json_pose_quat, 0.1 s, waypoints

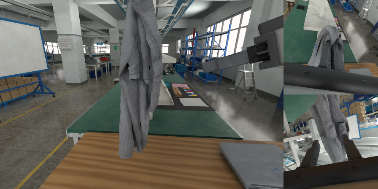R 431 -119 544, 60 72 -34, -77 64 0, 50. L 551 61 751, 94 -20 -26, -20 -98 0, 4. Base. Head 5 18. Camera 133 8 574, 95 8 -31, 9 -100 0
{"right": {"position": [0.431, -0.119, 0.544], "rotation": [0.519, -0.348, 0.742, 0.243], "gripper": 0.050}, "left": {"position": [0.551, 0.061, 0.751], "rotation": [0.063, 0.791, -0.081, 0.603], "gripper": 0.004}, "base": [0.000, 0.000, 0.000], "head": [0.086, 0.315]}

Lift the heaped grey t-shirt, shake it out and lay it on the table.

{"right": {"position": [0.432, -0.119, 0.545], "rotation": [0.514, -0.335, 0.748, 0.254], "gripper": 0.054}, "left": {"position": [0.550, 0.061, 0.751], "rotation": [0.062, 0.794, -0.079, 0.600], "gripper": 0.001}, "head": [0.086, 0.318]}
